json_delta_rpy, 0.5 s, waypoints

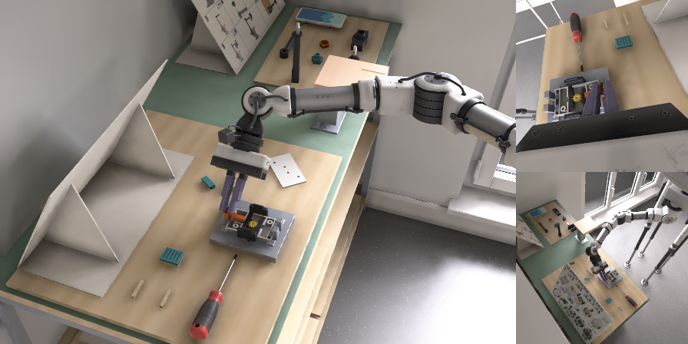R 855 36 915, 2 76 -65, 100 -2 1, 8. Base. Camera 500 813 1841, 25 -67 -70, -94 -34 0

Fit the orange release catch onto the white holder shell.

{"arm": {"position": {"x": -0.2, "y": 0.9, "z": -1.1}, "rotation": {"roll": 0.0, "pitch": 0.0, "yaw": 0.5}, "grip": 0.00}, "base": {"forward": 0.0, "left": 0.1, "turn_left": 0.0}}
